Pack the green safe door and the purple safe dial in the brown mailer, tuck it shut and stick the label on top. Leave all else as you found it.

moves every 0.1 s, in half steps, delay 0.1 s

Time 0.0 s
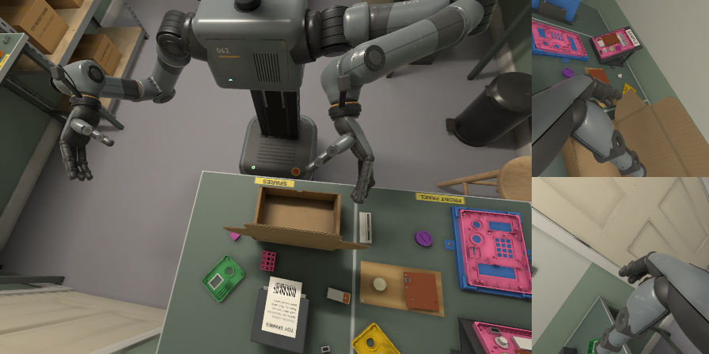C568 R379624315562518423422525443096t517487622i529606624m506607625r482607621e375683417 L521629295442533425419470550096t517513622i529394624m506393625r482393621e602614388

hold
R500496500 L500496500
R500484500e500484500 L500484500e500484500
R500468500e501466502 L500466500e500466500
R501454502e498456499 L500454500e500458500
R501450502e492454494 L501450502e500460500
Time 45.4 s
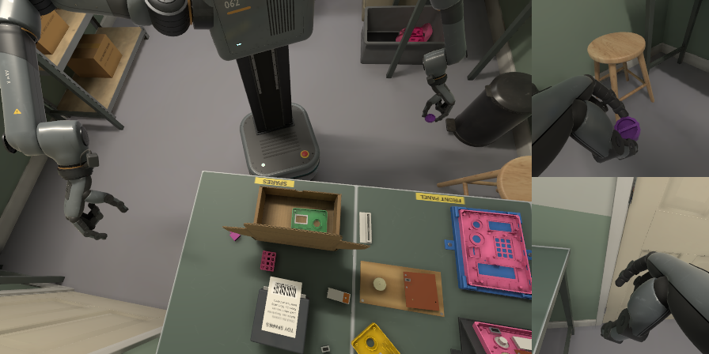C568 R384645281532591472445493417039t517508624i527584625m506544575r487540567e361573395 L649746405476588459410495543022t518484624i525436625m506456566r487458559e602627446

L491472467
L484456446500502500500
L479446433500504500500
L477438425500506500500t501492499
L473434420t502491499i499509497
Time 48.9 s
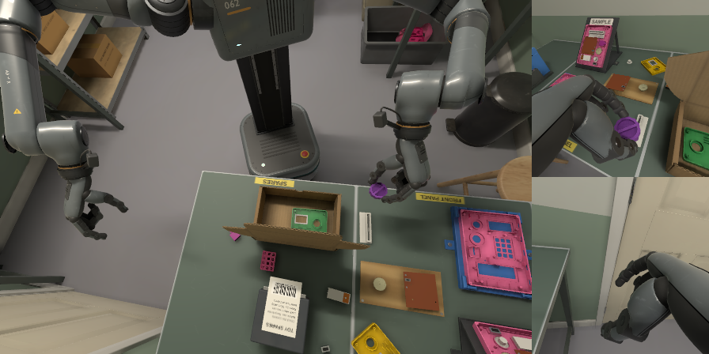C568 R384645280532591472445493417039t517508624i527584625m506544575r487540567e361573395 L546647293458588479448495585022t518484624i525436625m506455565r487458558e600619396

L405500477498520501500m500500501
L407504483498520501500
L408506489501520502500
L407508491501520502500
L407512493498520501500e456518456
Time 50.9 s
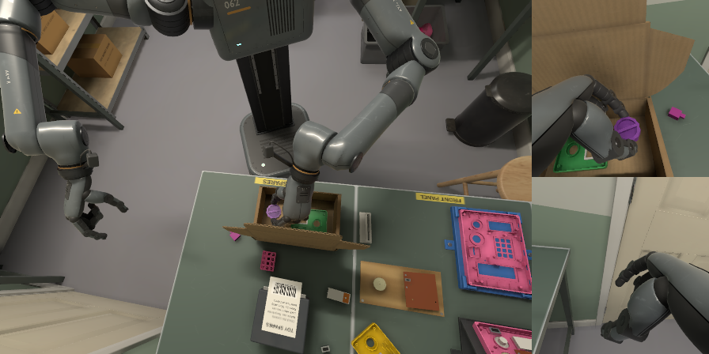C568 R384645280532591472445493417039t517508624i527584625m506544575r487540567e361573395 L488664286452588499487494599022t518484624i525436625m506455566r487458559e574630371

L501564502e493528512
L500548500e492524510
L500530500
L500522500
L502518501t501495500i500505499
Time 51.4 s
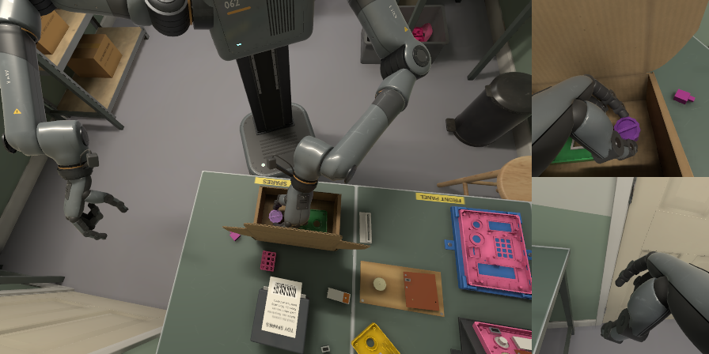C568 R384645280532591472445493417039t517508624i527584625m506544575r487540567e361573395 L488676286452588499487494599022t518484624i525436625m506455566r487458559e573635373

L502510501t500498500i500502500
L500502500t500501500i500499500
Lt500501500i500499500
Lt500502500i500498500
Lt500502500i500498500
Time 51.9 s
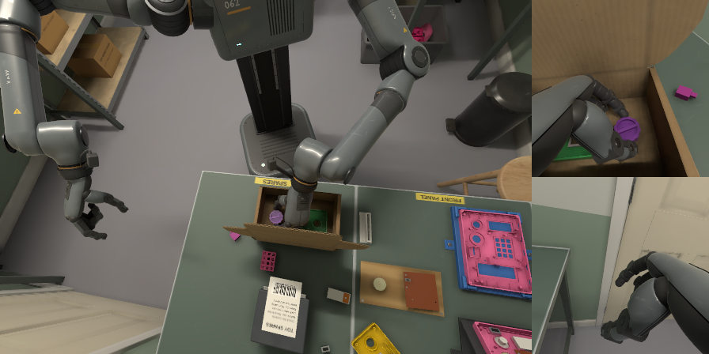C568 R384645280532591472445493417039t517508624i527584625m506544575r487540567e361573395 L488677286452588499487494599025t517486624i525434626m506455566r487458559e573635373

Lt500505500i501493500m500500501r500500501
Li501488500m500501505r500501504
Lt500501500m500500505r500501505
Lt500498500m500500505r500501505
Lt500496500m500500504
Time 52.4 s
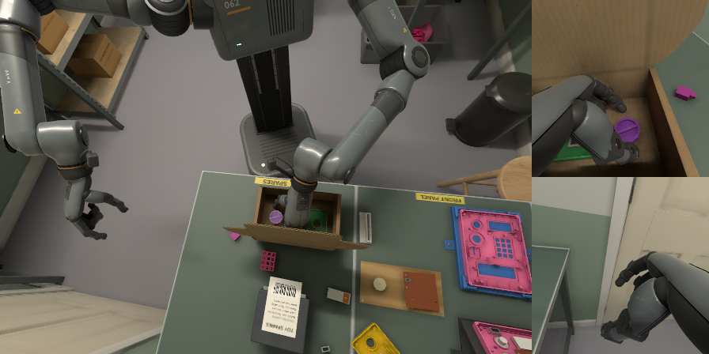C568 R384645280532591472445493417039t517508624i527584625m506544575r487540567e361573395 L488677286452588499487494599034t517489624i526422626m506456572r487459564e573635373

Lr500500502
L500496500
L500480500m500500501r500500501
L502460499
L502440501
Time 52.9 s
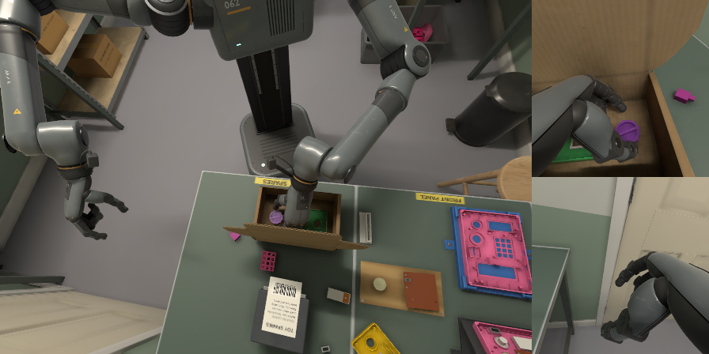C568 R384645280532591472445493417039t517508624i527584625m506544575r487540567e361573395 L489673286452588499487494599031t517486624i526421626m506456575r487459566e574633373

L504424501
L521422503e517474495
R504498499 L545428505e529476509
R520494497 L567442510e543476522
R542490493 L580454514e550480533
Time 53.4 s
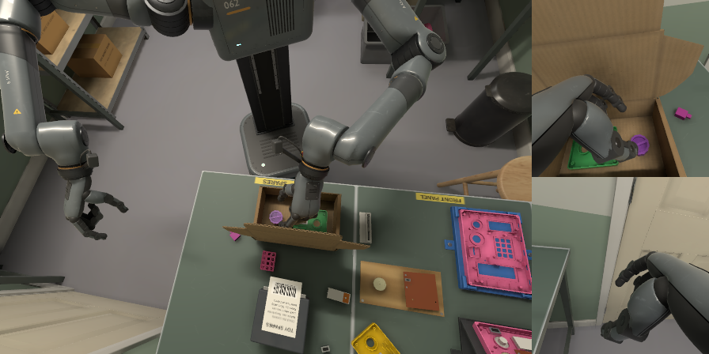C568 R385644280532590472445493417039t517508624i527584625m506544575r487540567e361573395 L497653287452588499487495599031t517486624i526421626m506456575r487460567e581626374

R563484488 L585462517e549484539
R578478482 L585460515e545482540
R588478479 L584460513e541480539
R590478479 L584460513502500499500e539480539
R584480482 L577464511
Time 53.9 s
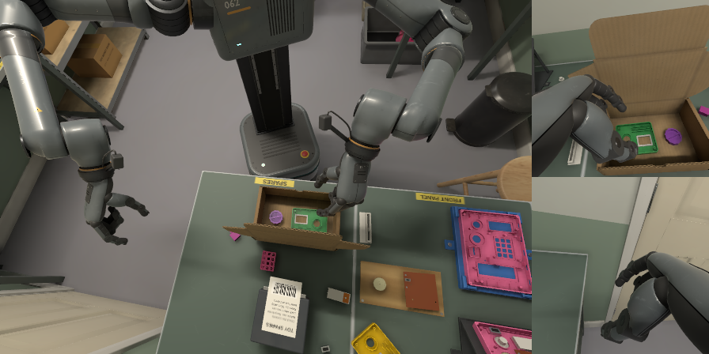C568 R407639275532590472445493417039t517508624i527584625m506544575r487540567e362575385 L521642292452588499487494599031t517486624i526421626m506456575r487459567e594621385

R575480485 L566468508
R557484487 L549474506
R537490490 L532484504
R517496495 L517492502
hold
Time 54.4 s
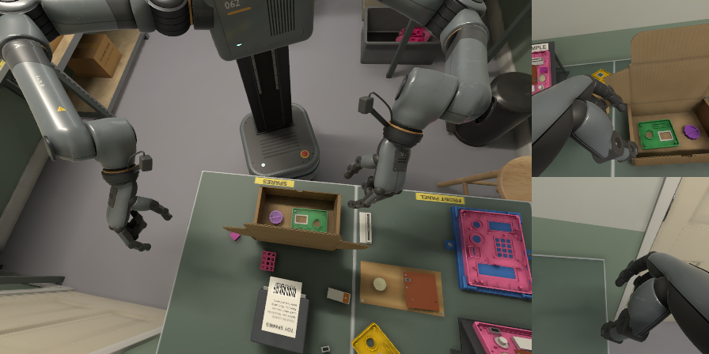C568 R420636272532590472445493417039t517508624i527584625m506544575r487540567e364577376 L533636293452588499487494599031t517486624i526421626m506456575r487459567e598618391

hold
hold
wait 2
Lt499502500i500496500m500500504r500501501
R500500500 Lt499510501i501487501m500497520r500502513
Lt500520500i502480500m500476541r500487540
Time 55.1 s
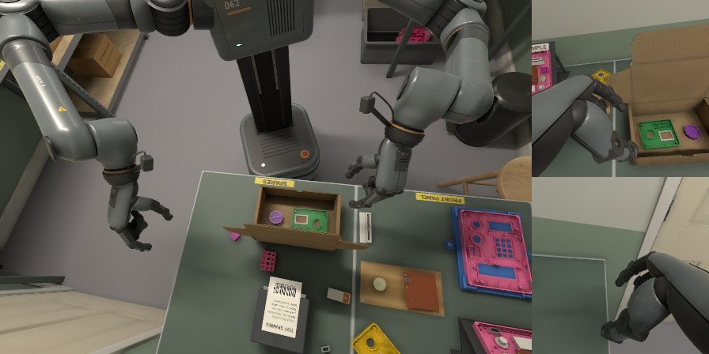C568 R420636272532590472445493417039t517508624i527584625m506544575r487540567e364577376 L533636293452588499487494599034t517488624i527419626m506456578r487460568e598618390

Lt500521498i502481498m500445542r497456551
Lt501516497i501487497m500448526r495439538
Li501493498m500464508r496452513
Lt500504499m500484500r498474500
Lm500492499r499488498
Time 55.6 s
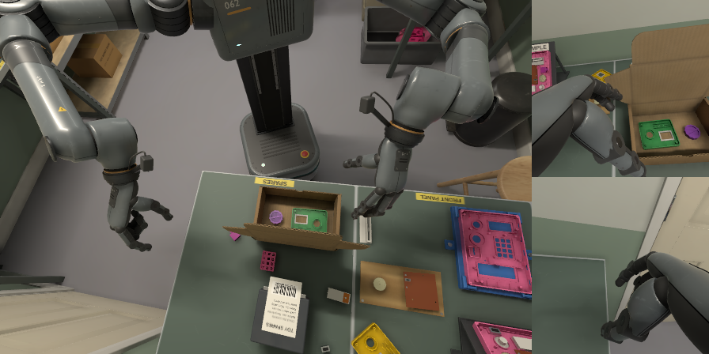C568 R420636272532590472445493417039t517508624i527584625m506544575r487540567e364577376 L533636293452588499487494599096t517513622i529394624m506398626r483402623e598618390

hold
Rt500498500i500504501m500500504
Rt500492500i501511501m500505521r500498513
Rt500488500i501514500m500527541r500511538
Rt500486499i502517498m500552542r497547552
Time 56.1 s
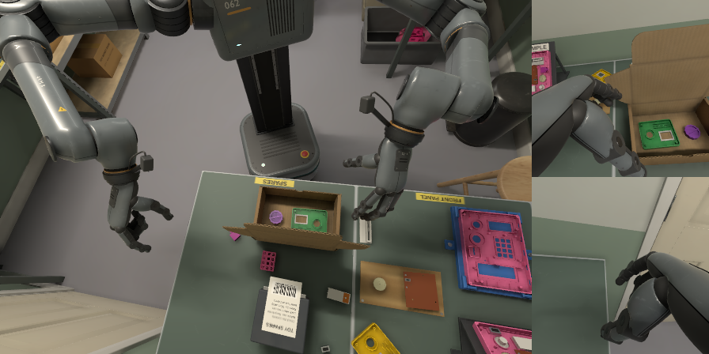C568 R420636272532590472445493417049t517503624i528592626m506546591r487538576e364577376 L533636293452588499487494599096t517513622i529394623m506393624r482393621e598618390

Rt500489499m500550525r495564537
Rt500491498m500532506r495553513
Rm500516500r498521500
Rm500509499r499509498
hold
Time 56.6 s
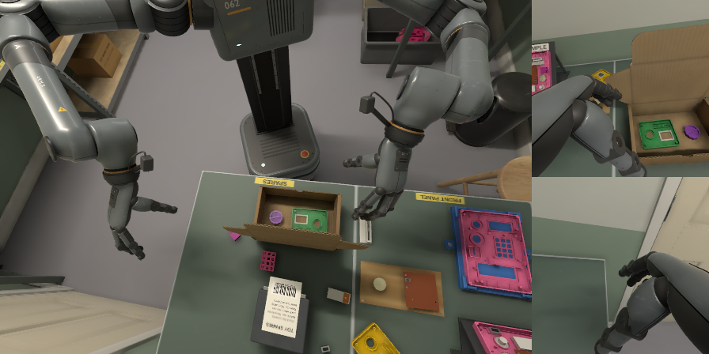C568 R420636272532590472445493417096t517488622i529606623m506604625r482603622e364577376 L533636293452588499487494599096t517513622i529394623m506393624r482393621e598618390

Rm500502500
hold
hold
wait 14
R511496501t500510502i499493501m500497500r500496500 L502496493498500501500t500497501i500503501m500504500r500503500
R522494505t500515502i499487501m500491500r501491500 L502492485496498499500t500492502i499508501m500509500r501509500
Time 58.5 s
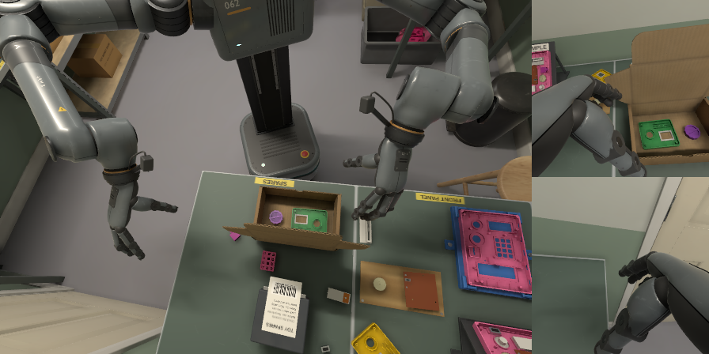C568 R421635273532590472445493417096t517489622i529604624m506606625r482606621e365577376 L533636293452588499487494599096t517512622i529395624m506394624r482394621e598618390

R526494504t500517501i499486501m500488500r501488500 L504490483496498499500t500489502i499511501m500512500r501511500
R528492503498500501500t500512500i499488500m500488500r501488500 L506490482496498499500t500489501i499512500m500512500r501511500
R534490506498498501500t500511500i499488500m500488500r501488500 L505486478494498500500t500489500i499511500m500512500r501511500
R541488508498498501500t500513500i499489500m500488500r501488500 L506482476494498500500t500490500i499511500m500512500r501511500
R546488509496498499500t500516500i499488500m500488500r501488500 L508482473494498500500t500490500i499511500m500512500r501511500
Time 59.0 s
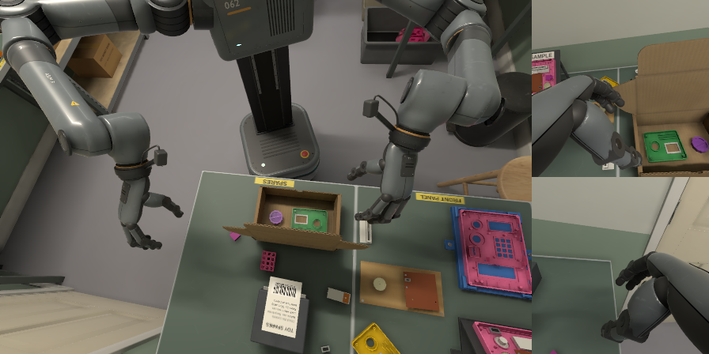C568 R430633274532590471446492416056t517512624i527582625m506587625r484586621e366577372 L534632287453588494485499599065t517495624i527414625m506413624r484412621e597617387

R548486508496496499500i499488500m500488500r501488500 L508482473492498500500t500490500i499511500m500512500r501511500
R548486508496496499500t500507500i499495500m500488500r501488500 L506482474492498500500t500491500i499512500m500512500r501512500
R548486510t500501500i500495500m500493500r500495500 L505482472492498500500t500491500i499507500m500507500r501511499
R550486510498498499500t500501500m500495500r500495500 L507484469493496498500t500491500i499506500m500505500r501506499
R550486510496496499500m500499500 L507486469493496498500t500501500i500502500m500501500r500504500
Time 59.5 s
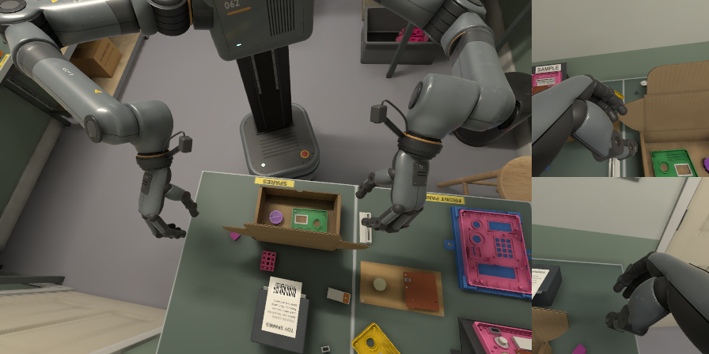C568 R444629277534589469448490415031t517523624i526570625m506572625r485572621e369578366 L536627278454588486483506598036t517481624i526429625m506428625r485429621e594615384

R546486509496496499500t500507498i500496499m500498499 L505488470494498500500t500497499i500506499m500503500
R541486508t500501500i500498500m500499500 L503490472494498500500t500495500i500501500m500502500r500501500
R541486506498498501500i500501500m500498500 L504492474494498500500t500495500i500502500m500501500
R541488506496496501500i500502500e517494477 L502496475494498500500t500492498i500503499m500502499
R532494504496496499500i500501500 L501498479t500498500i500500499m500501500
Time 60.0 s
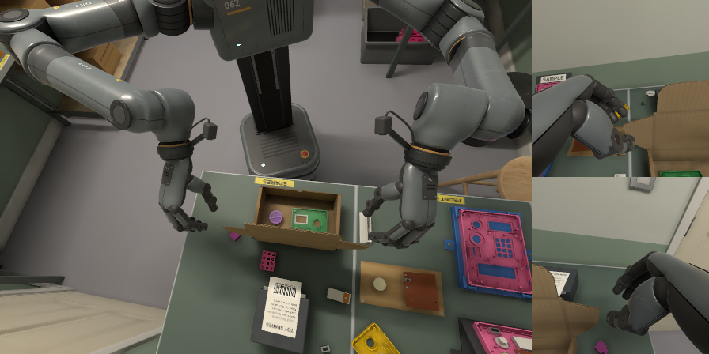C568 R456626278535588467450487414028t517525624i526569625m506569625r485570621e373578359 L537625270455587481481512597027t517475623i525433624m506431624r485431621e592615380

R521498503 L500500485496498499500i500498500m500500501
R516502500498498499500 L499502488m500499501
R516500498 L497504488496500501500t500501500
R510500499 L498502492
L501502498
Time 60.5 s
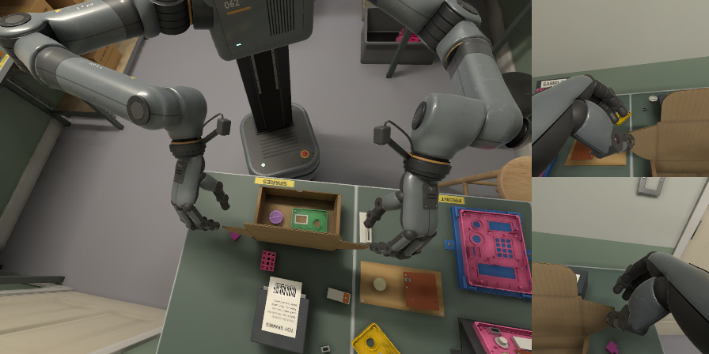C568 R460626278536587466452486414028t517525624i526569625m506569624r485570621e375578356 L537625267454586478481515597028t517475624i526431624m506431625r485431621e590615378

hold
R499500502
R500502500 L498502501
R508514490498500501500 L493514496
R515528480498498501500t500503500i500497500m500497500r500497500 L485528491501498498500t500497500i500502500m500504499r500502500
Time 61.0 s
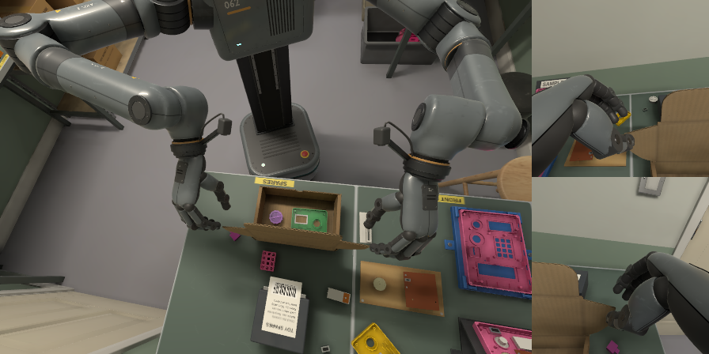C568 R461627278536586465452485414028t517525624i526569625m506569624r485570621e376579355 L537627266455586478481515597028t517475624i526431624m506431625r485431621e590615378

R517536479t500505500i500495500m500495500r500495500 L481536490t500495500i500504500m500506499r500505500e488516493
R514536482t500505500i500495500m500495500r500495500 L479536491e486522493
R513530488t500505500i500495500m500495500r500495500 L483532492t500496500i500504500m500505500r500505500e488516495
R512524491t500502500i500498500m500499500r500496500 L486524495t500496500i500504500r500504500
R507516494t501509497i500495498m500498499 L491516498t499500500i500499500m500499500
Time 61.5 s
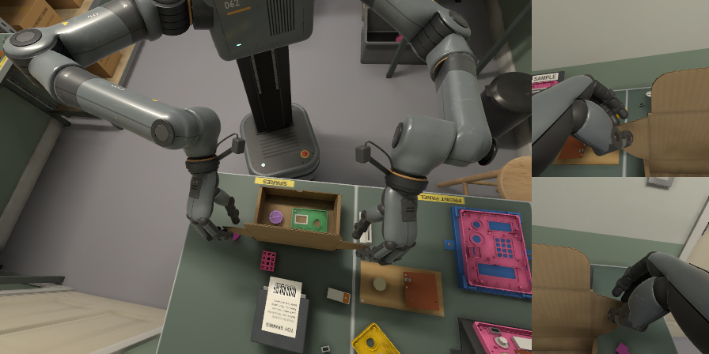C568 R465635273536586465453485413015t517531624i525562625m506562625r486563621e380583349 L532636264456587478480514597015t517469624i525437624m506439624r486437621e587619376

R503510497t500502500i500499500m500499500 L495510497t500494498i500503499m500501499
Rt500507498i500496499m500497499 Lt500499500i500502500m500501500
Rt501511496i499493498m500496499 L498500501t501496499i500502500m500501500
Rt501514495i499492497m500496498r500494500 Lt501492498i500504499m500502500r500504500
Rt501507498i500496499m500498500r500497499 Lt500498501i500503501m500504501r500505500
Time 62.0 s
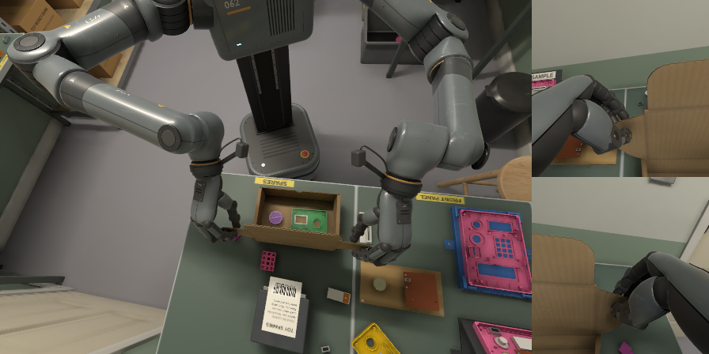C568 R466637273536586465453485413001t517540621i524555622m506559623r486561622e381583349 L531637264456587478480515597008t518464622i525440624m506439624r486439621e586620376

Rt501506498m500497499r500496499 Lr500505500
Rt501508497i500496499m500497499r500496498 Lt499506501i500503500m500505500r500499500
Rt501511496i500495498 Li499506499m500506499
Rt501512496m500497499 Li499506500m500506500
Ri500494498m500496499r500497499 Lm500500499
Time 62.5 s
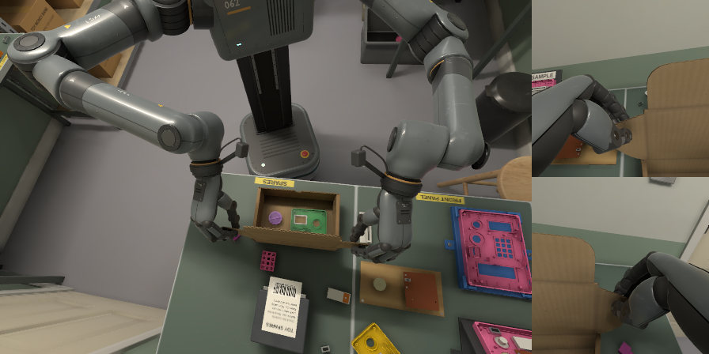C568 R466637273536586465453485413000t517541621i524555623m506559623r486560621e381583349 L531637264456587478480515597005t517468623i524446625m506447625r486440621e586620376

Rt502512495m500495498 Lt501495499i500501499m500501499r500501500
Rt502513495i499493498 Lt501487497i500504497m500503498r500502499
Rm500495498 Lt502479494i499508496m500506498r500503499
R500500500499502498500 Lt502481493i499508496m500508496r500503499
R499500504499504496500i499492497 L502500506499496502500i499509497m500509496
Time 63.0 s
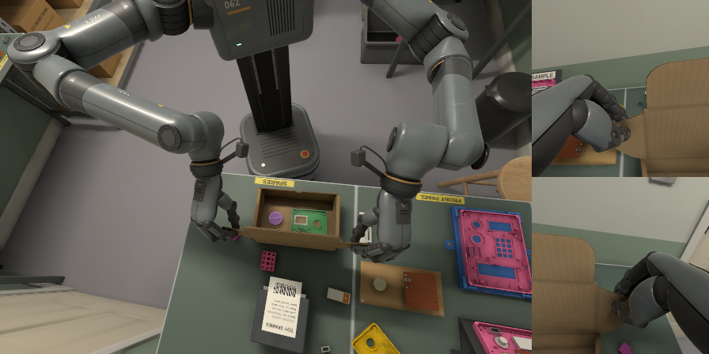C568 R466637273537586465452485413000t517541621i524555623m506558624r486560621e381583349 L531637264456587478480515597000t516462623i524449623m506446625r486442620e586620376

R501500510499508496500m500495498 L503500510500492506500i499510496
R501500512498518492500 L501498512500482508500m500509496
R505500513497528488500 L502500514501472512500i499509496
R506500515498532486500 L500500515504468514500
R508500514500534485500 L498500515504466515500
